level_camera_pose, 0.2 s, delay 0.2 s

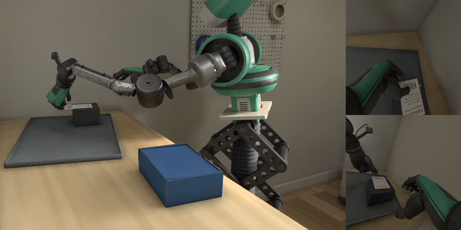R -233 276 1475, -54 83 -13, -81 -46 37, 68, tips 15 5 125, 21 88 126, 4 88 125, -13 89 121, -27 91 109. L -453 317 1368, 12 60 79, 80 -53 28, 14, tips 15 -26 125, 15 -67 126, 6 -43 74, -10 -40 67, -22 -39 60. Base. Camera 430, 0 26 97, 100 -1 0
R442569619446583487419454537068t500500500i500500500m500500500r500500500l500500500 L387579592512560579580447528014t500500500i500500500m500500500r500500500l500500500 B500500500

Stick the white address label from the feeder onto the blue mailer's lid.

L389586593513560579580447527014
